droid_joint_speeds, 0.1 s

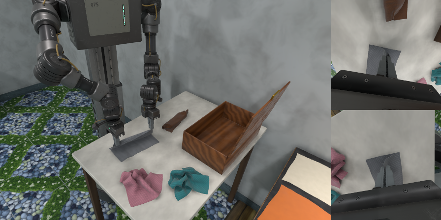R joints 71 13 -124 87 -50 -19 65, 448 -130 66, 5 1 -100, -99 -16 -5, 3. L joints 6 -2 -25 94 -23 -95 -34, 425 79 75, 11 0 -99, 98 14 11, 2. Torso joints 946. Base. Camera 1234 -351 822, -69 44 -57, 52 85 4

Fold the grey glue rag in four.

[-0.10, -0.09, 0.00, -0.37, 0.05, 0.20, -0.17, 1.00, 0.19, -0.06, 0.09, -0.46, 0.00, 0.11, -0.08, 0.96, 0.000, 0.000, 0.000, 0.00]
